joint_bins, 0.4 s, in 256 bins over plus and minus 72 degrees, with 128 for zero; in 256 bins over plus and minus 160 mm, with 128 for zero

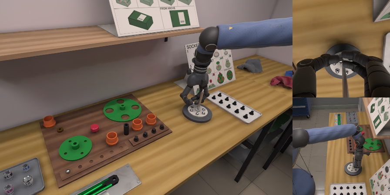R joints 136 32 -136 96 -69 36 -115, 800 -281 47, -1 0 -100, -15 -99 0, 5, tips 0 -16 159, 15 9 159, -15 14 161. Torso joints 360. Base. Camera 262 327 574, 71 -43 -55, -48 -87 6

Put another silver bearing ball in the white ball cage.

124 131 133 129 125 124 128 1 128 128 128 128 128 128 128 128 128 129 128 128 128
